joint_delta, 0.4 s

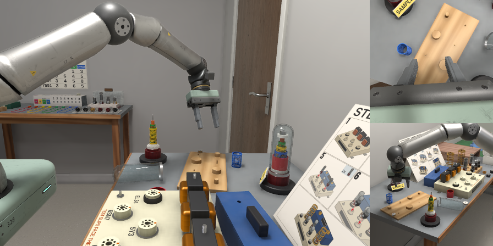R joints -34 53 17 60 -39 84 -57, 578 350 945, 17 -44 -88, -93 -38 1, 53. Torso joints 483. Camera 458 -465 1125, 5 98 -21, 100 -4 2

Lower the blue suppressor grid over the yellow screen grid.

R536589500406446417332501
